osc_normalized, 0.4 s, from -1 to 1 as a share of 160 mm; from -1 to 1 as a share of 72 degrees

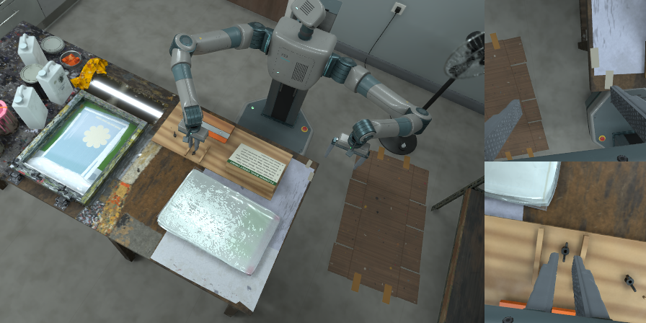R 701 -273 84, 0 0 -100, -4 -100 0, 20. L 523 380 186, 0 0 -100, 0 -100 0, 128. Base. Camera 1447 122 1579, -46 -9 -88, -39 91 11

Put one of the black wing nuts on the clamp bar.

[-0.002, 0.002, -0.245, -0.002, 0.001, -0.011, 0.68, 0.002, 0.000, -0.001, 0.000, 0.000, 0.000, -1.00, 0.000, 0.000, 0.000]
